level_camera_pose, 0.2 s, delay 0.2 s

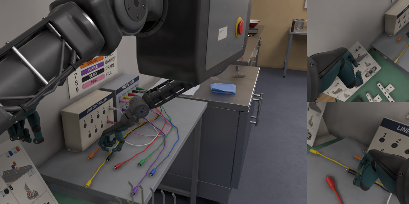R -175 650 1019, -6 95 -30, -98 0 19, 4, tips 18 33 107, 18 61 108, 6 43 74, -10 40 66. L -324 406 675, 18 98 -11, 82 -21 -54, 8, tips 17 -30 107, 18 -64 108, 6 -44 74, -10 -40 66. Base. Camera 672, 0 39 92, 100 0 0
R456663505494595470402500519004t500500500i500500500m500500500r500500500 L419601419518598489582479446008t500500500i500500500m500500500r500500500 B500500500

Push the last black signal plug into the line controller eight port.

R457668504493595471402500522004r500499500 L419601419518598489582479446009t500501500
